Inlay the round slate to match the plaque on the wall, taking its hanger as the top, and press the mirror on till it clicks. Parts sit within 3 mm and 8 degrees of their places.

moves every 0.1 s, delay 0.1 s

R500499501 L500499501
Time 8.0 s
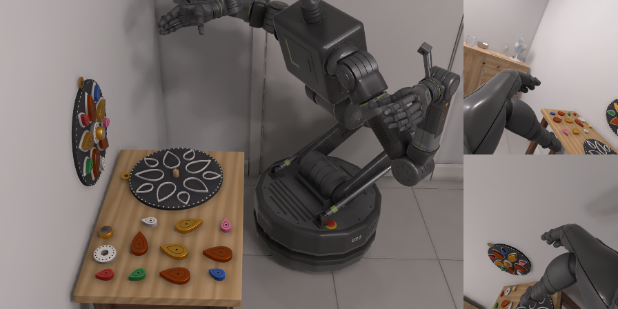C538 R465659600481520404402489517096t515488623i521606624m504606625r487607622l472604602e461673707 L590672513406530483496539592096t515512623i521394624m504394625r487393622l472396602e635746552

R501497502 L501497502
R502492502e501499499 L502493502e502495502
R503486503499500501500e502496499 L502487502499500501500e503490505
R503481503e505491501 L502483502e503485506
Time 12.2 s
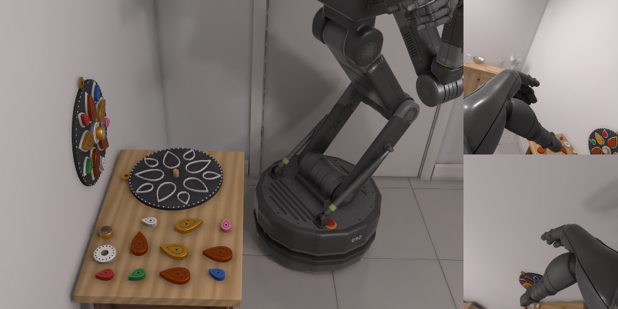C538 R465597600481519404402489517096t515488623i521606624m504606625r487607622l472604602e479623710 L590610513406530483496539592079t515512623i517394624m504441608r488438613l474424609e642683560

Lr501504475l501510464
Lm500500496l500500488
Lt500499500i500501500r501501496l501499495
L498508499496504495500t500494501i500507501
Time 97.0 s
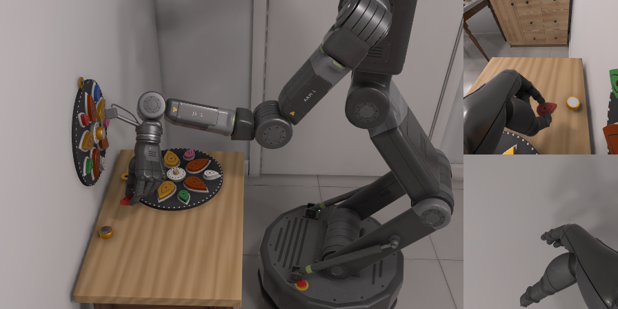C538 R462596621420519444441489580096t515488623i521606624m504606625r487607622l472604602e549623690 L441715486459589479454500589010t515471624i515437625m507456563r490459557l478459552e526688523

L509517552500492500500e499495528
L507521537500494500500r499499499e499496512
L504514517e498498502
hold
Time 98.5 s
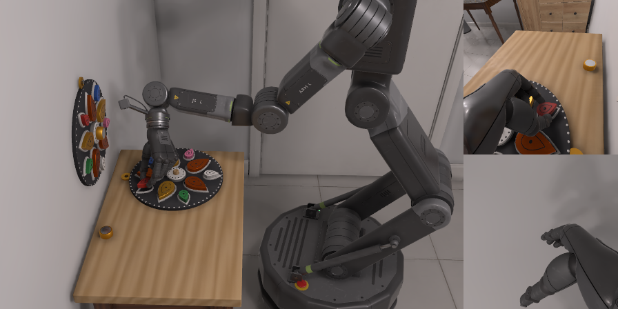C538 R462597621420519444441489580096t515488623i521606624m504606625r487607622l472604602e549623690 L446726510463589473442500582010t515471624i515437625m507455562r490458556l478459551e526687535

L501506500
L501503500
hold
hold
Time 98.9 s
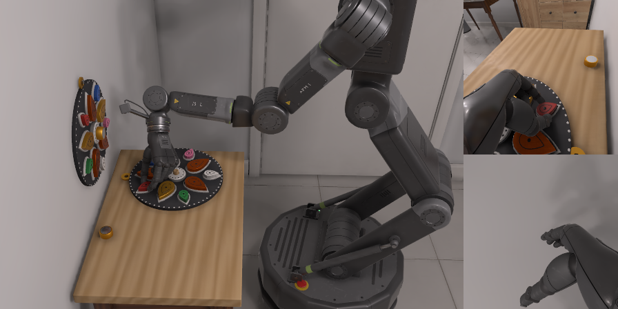C538 R462597621420519444441489580096t515488623i521606624m504606625r487607622l472604602e549623690 L446728510463589473442500582010t515471624i515438625m507455562r490458556l478459551e527687535

L501500500t501489497i502509497
Lt500496499i500503499
Lt500501500i500499500
Lt500502500i500499500
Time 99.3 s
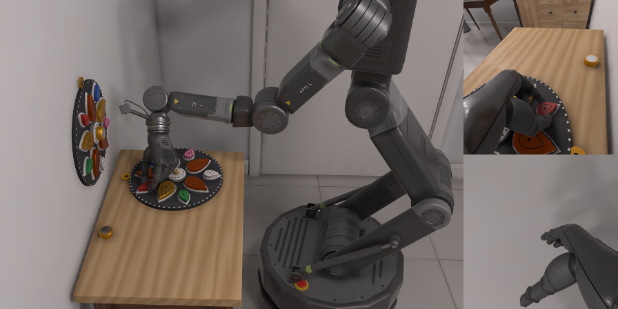C538 R462597621420519444441489580096t515488623i521606624m504606625r487607622l472604602e549623690 L446729510463589473442500582011t515472624i515436625m507455562r490458556l478459551e527687535

L500496499t500502500i500499500
L500492500t500502500i500498500
L501483500t500505500i500495500m500501502r500501501l500501501
L501475498500502500500t500510500i500489500m500501506r501503503l501502503
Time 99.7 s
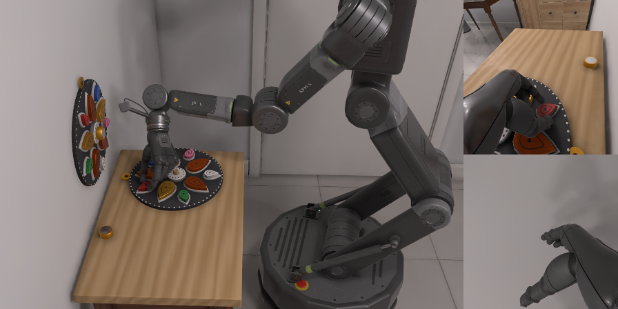C538 R462597621420519444441489580096t515488623i521606624m504606625r487607622l472604602e549623690 L445726510463589473442500582015t515474624i515434625m507455562r490458556l478459551e526687535

L496476488500508500500t500510500i500488500m500500507r500502506l501502505
L491481477500516499500m500500506
L485488464501525499500m499500506r500500503
L481493455501532499500r500500502l500500502e512511450
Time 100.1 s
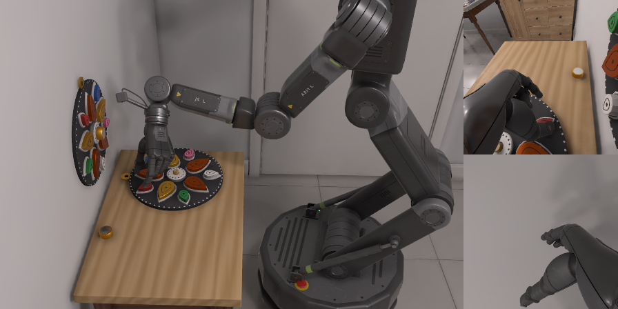C538 R462597621420519444441489580096t515488623i521606624m504606625r487607622l472604602e549623690 L442718504459589481457500591030t515484624i515422625m507456570r490460562l479461556e528688531

L479496451500534500500t500501500r500500502e513507442
L478499452500535500500m500500501r500500502l500500502e512501444
L478504453500535500500m500500501r500500502e510495447
L479509454500534500500r500500502l501500502
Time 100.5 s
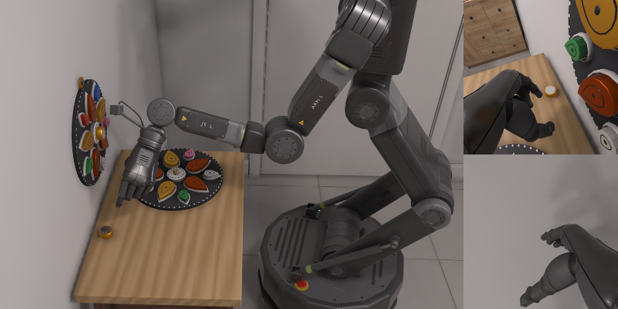C538 R462596621420519444441489580096t515488623i521606624m504606625r487607622l472604602e549623690 L433717484456590503507500600031t515485624i515421625m506456573r490460564l478461558e533691509

L483513462500528500500r500500502
L489515473500519500500
L495510486500510501500
L499503496
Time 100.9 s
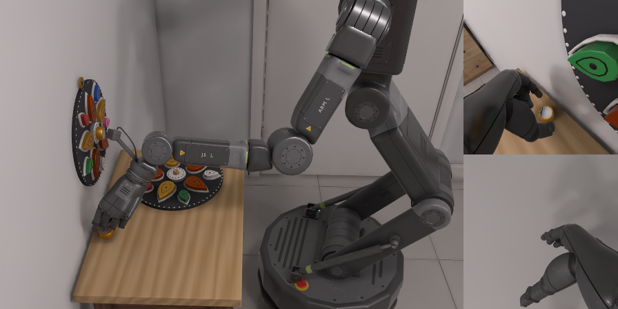C538 R462597621420520444441489580096t515488623i521606624m504606625r487607622l472604602e549623690 L426723470461590518542500591031t515485624i515421625m506456574r490460566l479461559e534686492

hold
hold
L501508501t500497500i500502500
L501516500t500495500i500505500
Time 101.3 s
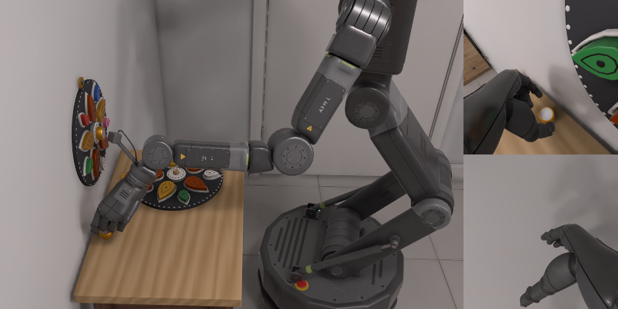C538 R462597621420519444441489580096t515488623i521606624m504606625r487607622l472604602e549623690 L426724469461590519543500590031t515485624i515421625m506456574r490460566l479461560e535686491

L502516500t500495500
L502511501500500500500t500496500i500504500
L501506501t500496500i500504500
Lt500496500i500504500
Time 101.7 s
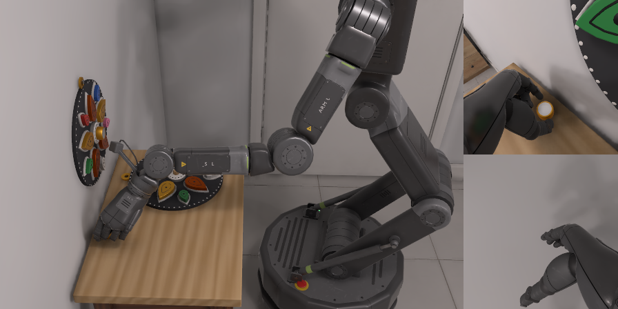C538 R462597621420520444441489580096t515488623i521606624m504606625r487607622l472604602e549623690 L426731470461590519543500590024t515480624i515426625m506456574r490460566l479461560e535687492

L501499501t500496500i500504500
Lt500496500i500504500
Lt500496500i499504500
L501498500t500499500i499501500
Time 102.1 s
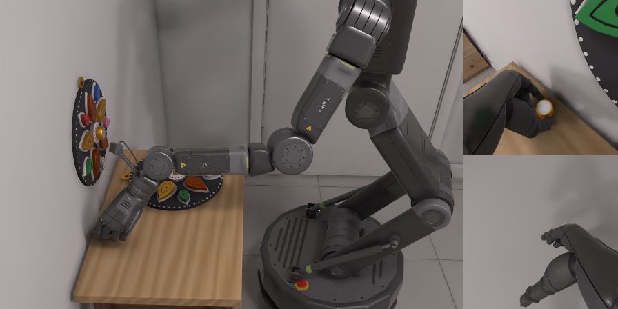C538 R462597621420520444441489580096t515488623i521606624m504606625r487607622l472604602e549623690 L426731470461590519543500590018t515476625i516430625m506456574r490460566l479461560e535687492

L501495500t500496499i500505499r500500499
L501490500t501490498i502510498m500500497r500500497l500500498
L501482500t501486496i502514496
L503476502m500500497r500500497l501500497
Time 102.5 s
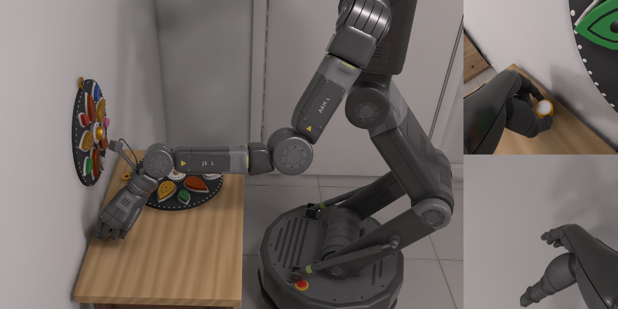C538 R462597621420520444441489580096t515488623i521606624m504606625r487607622l472604602e549623690 L426729469461590519543500590016t515475624i516431625m506456572r490460564l479461558e535687492

L509472512500501500500t501486496i502514496m500500497r500500497l501499497
L517472523500503500500m500500497r500500497
L526480535500504500500m500500497r500500497l500500498e522512500
L532488544500505500500i501513497m500500497r500500497l500500498
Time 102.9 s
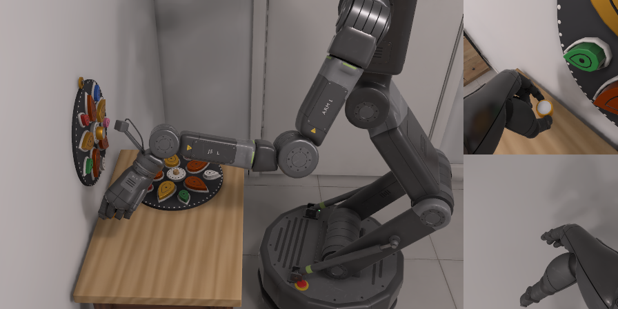C538 R462597621420520444441489580096t515488623i521606624m504606625r487607622l472604602e549623690 L431717476461590520546500589015t515474624i516432625m506456569r490460561l479460555e538688491

L535494548500505500500
L535496548500505500500m500500497r500499498l500499498
L535499549501505500500
L535502549501505500500i502514496m500500497r500499498l500499498e527511513
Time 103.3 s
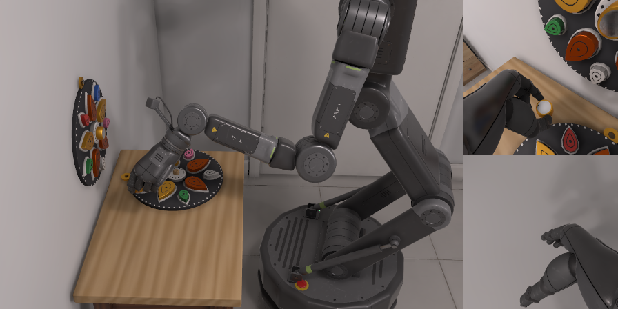C538 R462597621420519444441489580096t515488623i521606624m504606625r487607622l472604602e549623690 L445715496462590522552501586015t515474624i515431625m506456565r490460558l479460553e550695495

L535505548500505499500e527509512
L534507546500505499500
L527513538500505500500m500499499r499499499l500499499
L519517527
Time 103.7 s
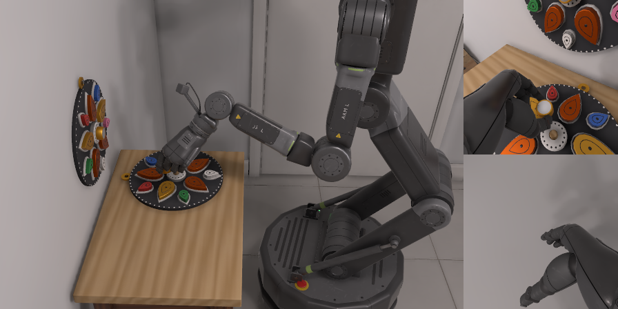C538 R462596621420519444441489580096t515488623i521606624m504606625r487607622l472604602e549623690 L460718517465590525558500582015t515474624i516432625m506456563r490459557l478459551e562699501

L510512513
L503504504501501500500t500486497r500498500
hold
hold
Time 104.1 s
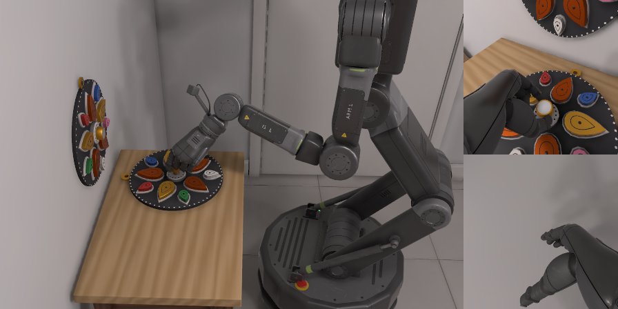C538 R463597621420519444441489580096t515488623i521606624m504606625r487607622l472604602e549623690 L464722522465590526560500580016t515474624i516432625m506455562r490457556l478458551e568701504

hold
hold
L501501500
L502503501
L502503501
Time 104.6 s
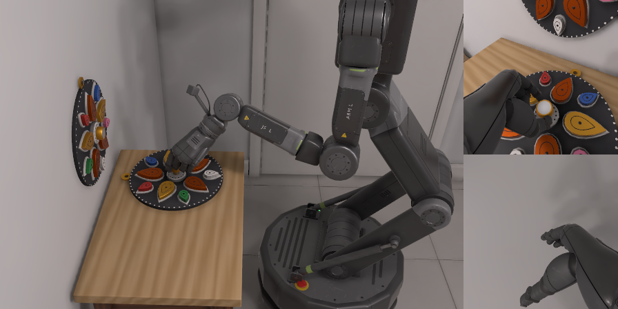C538 R463597621420519444441489580096t515488623i521606624m504606625r487607622l472604602e549623690 L464722522465590526560500580016t515474624i516432625m506455562r490457556l478458551e568701504

L501502500
L500504500
L500506500
hold
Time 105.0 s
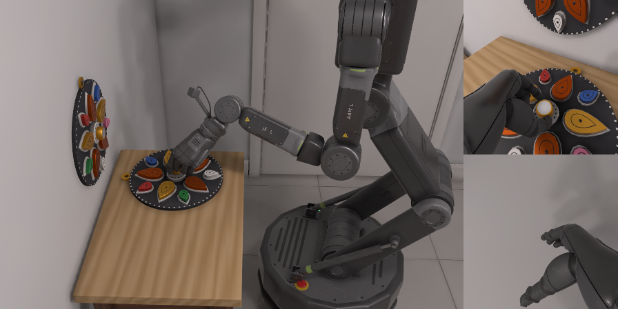C538 R463597621420519444441489580096t515488623i521606624m504606625r487607622l472604602e549623690 L464724522465590526560500580016t515474624i516432625m506455562r490457556l478458551e569701505

hold
hold
L501500500t501493499i501507499
Lt500501500i500501500
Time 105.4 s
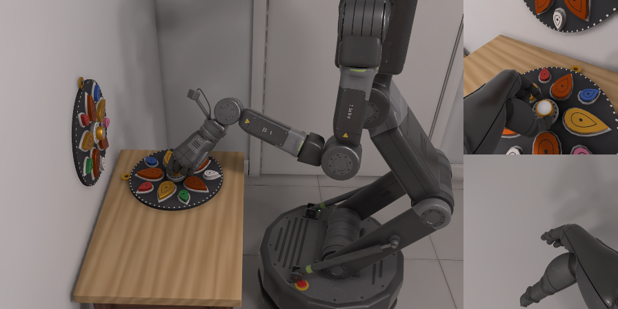C538 R462597621420519444441489580096t515488623i521606624m504606625r487607622l472604602e549623690 L464725522465590526560500580016t515474624i516432625m506455562r490457556l478458551e569701505

Li500499500
L500499500t500502500i500499500
L500497500t500502500i500498500
L500493500t500503500i500498500
L500484500t500507500i500493500m500501504r500502503l500501503
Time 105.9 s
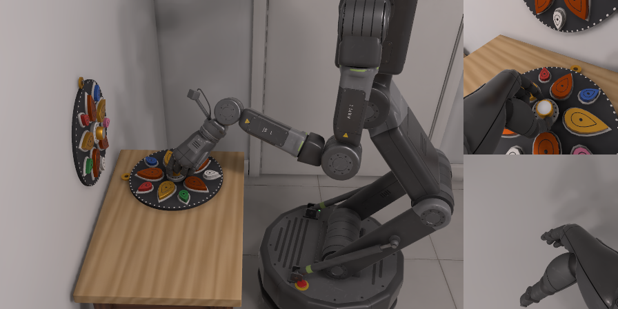C538 R463597621420519444441489580096t515488623i521606624m504606625r487607622l472604602e549623690 L464725522465590526560500580019t515477624i516430625m506455562r490457556l478458551e569701505

L501476500499501500500m500501506r500501503e491499496
L500482500493503499500m500500506r500502506l501502506e489498493
L500493502485507498500m500500506l500501504
L500498503478511498500i499500500m500500506r500500504l500500503
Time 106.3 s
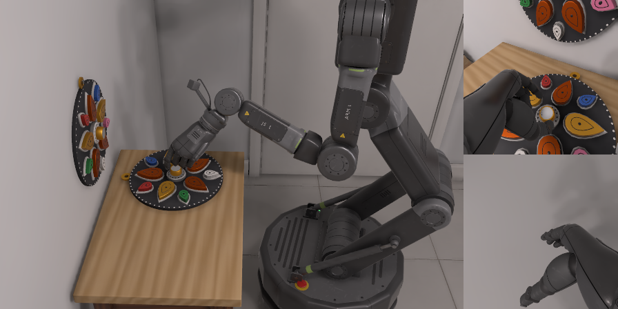C538 R463597621420519444441489580096t515488623i521606624m504606625r487607622l472604602e549623690 L464718522466591523561503579028t515483624i516423625m506456568r490458560l478460554e566700503

L500499503473514499500r500500502l500500502
L501499503476513501500r500500502
L502500502483511502500r500500502
L501500501491506501500r500500502l501500501
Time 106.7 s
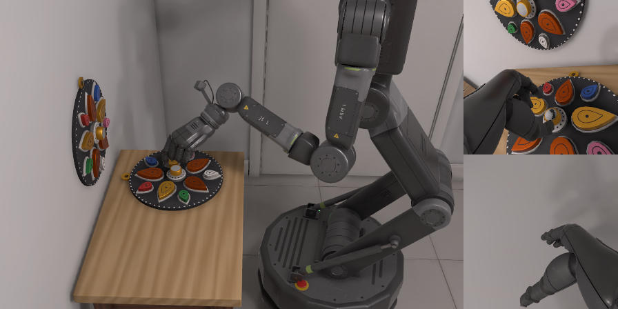C538 R462597621420519444441489580096t515488623i521606624m504606625r487607622l472604602e549623690 L464718522469595496574527561029t515484624i515423625m506456574r490459564l478460558e563699499

Lr500501501
Lr500501501
L501499500500500500500l500501501
Lt501500500i500499500m500500501
Lt516494501i501492500m500501506r500500501
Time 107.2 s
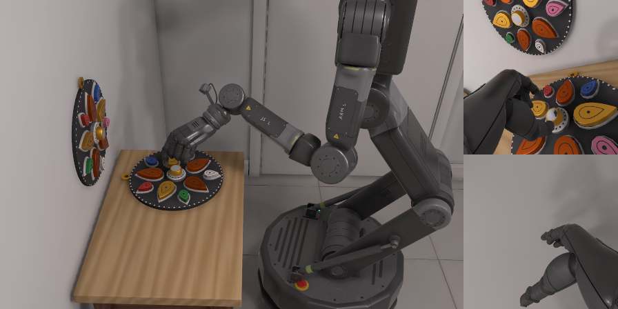C538 R462597621420519444441489580096t515488623i521606624m504606625r487607622l472604602e549623690 L464718522468594489577533554029t515484624i515423625m506456574r490460566l479461559e563698497

Lt542472493i502469496m499491530r499500517l501502505
Lt552450477i506451485m497449551r496473548l497493528
Lt537435460i508447473m498404531r491422546l486458544
Lt505438455i509468480m500405500r493402517l477425525
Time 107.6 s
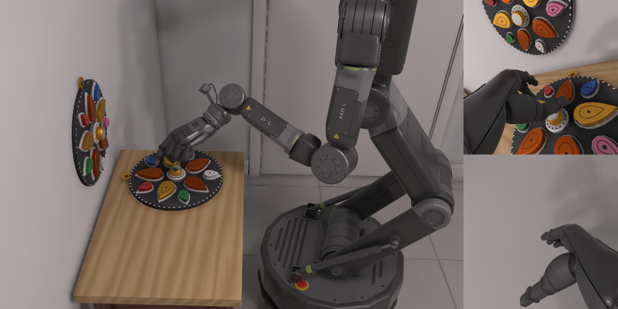C538 R462597621420519444441489580096t515488623i521606624m504606625r487607622l472604602e549623690 L464718522468594489577533554028t564450613i518383618m504431620r488451602l481459578e563698497

Lt486458470i506485488r496426488l483428501
Lt491483487i504494495l496455483
Lt496499501i498507507m500499499r501491492l500485489
Lt498515511i491537524m499542518r501517510l502502501
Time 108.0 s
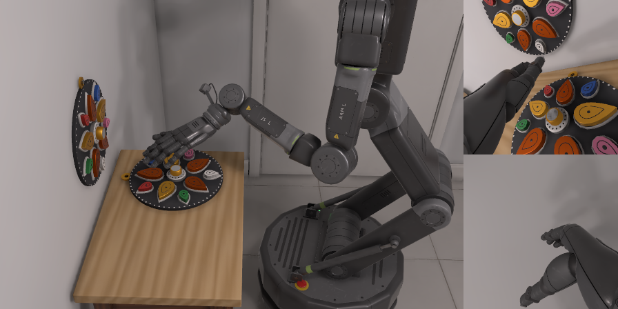C538 R462597621420519444441489580096t515488623i521606624m504606625r487607622l472604602e549623690 L464718522468594489577533554029t561399575i526358599m505352608r482361604l459382590e563698497

Lt487528514i490570528m500588503r504570513l507540515
Lt475539508i495580515m501594467r507596480l515574497
Lt466543496i499554502m502560450r506575454l516570468
Lt475530492i501524497r504531452l505540458
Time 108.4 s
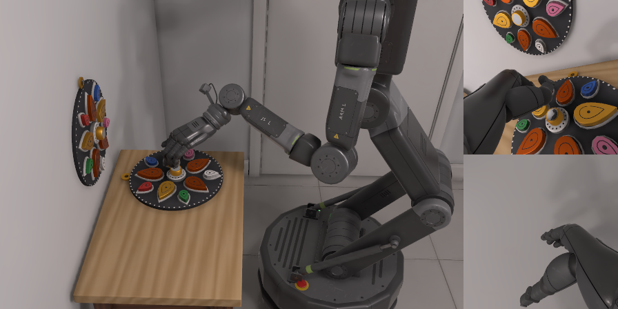C538 R462597621420519444441489580096t515488623i521606624m504606625r487607622l472604602e549623690 L464718522468594489577533554000t543431589i516435628m505449598r488447603l473439598e563698497

Lt484517493i500505499m501503487l504510475
Lt496504497i500503499m500500496r500500492l504500494
L500501500t497503498i500505499l502499496
L500507500i501505499e500499497
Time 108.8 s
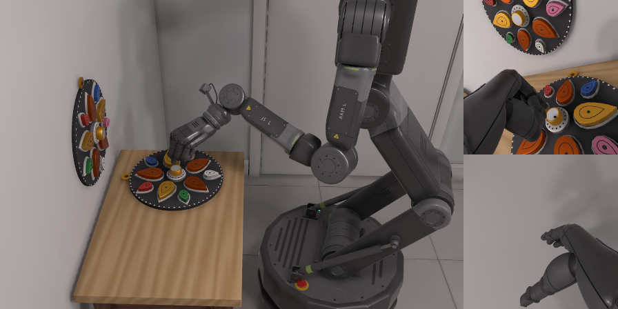C538 R462597621420519444441489580096t515488623i521606624m504606625r487607622l472604602e549623690 L464718522468594489577533554000t523454581i517449625m506456575r490460567l477462563e563698497

L500512500
L500512500l500500499
L501510500
L501508500
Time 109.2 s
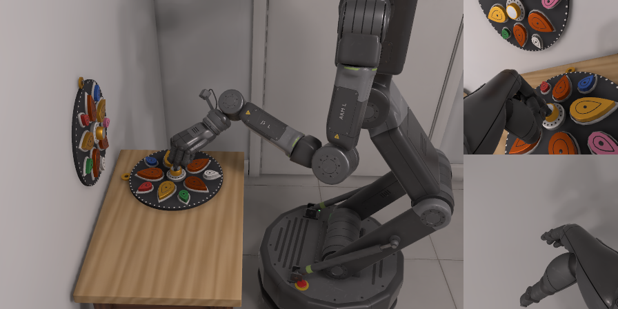C538 R462597621420519444441489580096t515488623i521606624m504606625r487607622l472604602e549623690 L464723522468594489577533554000t521456580i518453624m506456574r490460567l478461560e563698496

L501510500
L501514500i499498501
L501517500
L501518500
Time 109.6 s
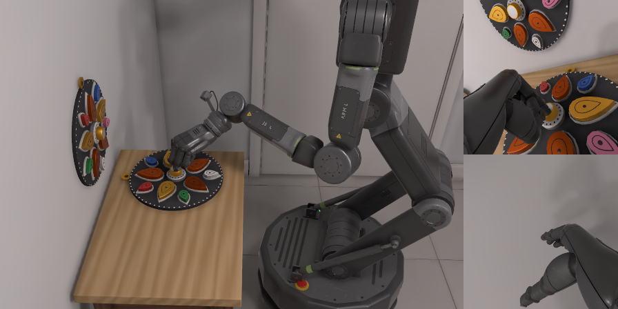C538 R463596621420519444441489580096t515488623i521606624m504606625r487607622l472604602e549623690 L464723522465593489576535554000t521456580i517453624m506456574r490460566l478461559e564698497

L500517499
L500510499
L500502499
L499492498
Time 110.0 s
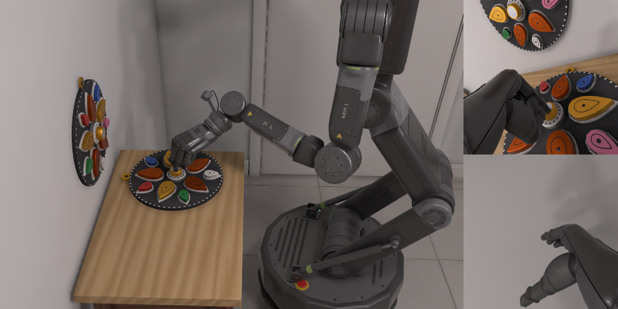C538 R463596621420519444441489580096t515488623i521606624m504606625r487607622l472604602e549623690 L464723523466593489577534554000t521456580i517451625m506456574r490460566l478461559e564699497

L500483499i500501500
L500485500
L501492500
Le498498496
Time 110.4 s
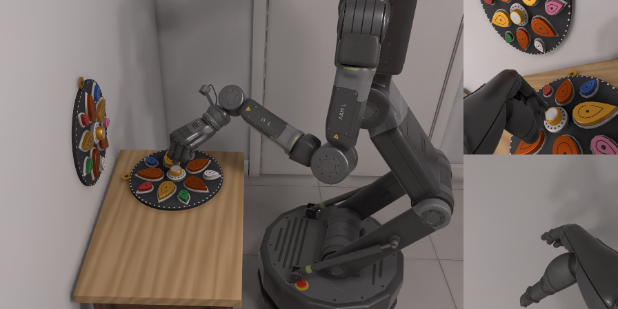C538 R462597621420519444441489580096t515488623i521606624m504606625r487607622l472604602e549623690 L464719522468594489577533554000t521456580i517452624m506456574r490460566l478461559e563698497

hold
hold
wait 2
Lt500500502i499496501
Lt499502518i498482504
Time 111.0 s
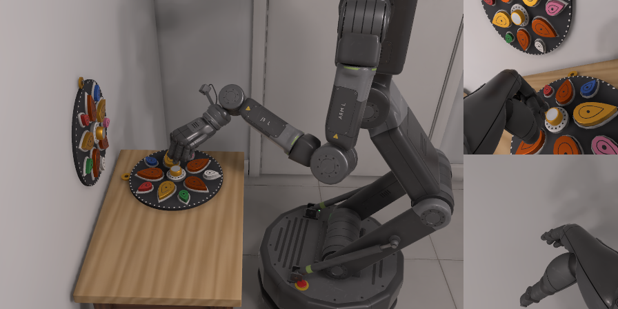C538 R462597621420519444441489580096t515488623i521606624m504606625r487607622l472604602e549623690 L464718522468594489577533554000t521456580i517453624m506456574r490460566l478461559e562698496

Lt497519538i497467504
Lt495542541i498449500l501500500
Lt496552525i500459497
Lt498537507i501471495
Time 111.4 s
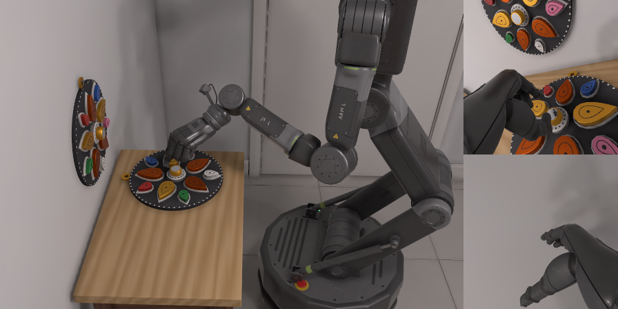C538 R462597621420519444441489580096t515488623i521606624m504606625r487607622l472604602e549623690 L464719522468594489577533554032t517482623i515414628m506456574r490460566l478461559e562698496

Lt499520498
hold
hold
hold
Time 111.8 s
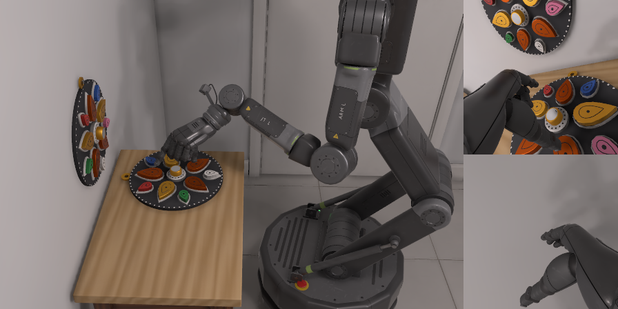C538 R462597621420519444441489580096t515488623i521606624m504606625r487607622l472604602e549623690 L464719522468594489577533554071t515511623i516395624m506456574r490460566l478461559e563698496

L500500499507496499500t500490501i500505501
L500500498515491499500t500485501i499511501
L499500498523487499500t500485501i500512501
L500501497527485500500t500488500i500513500
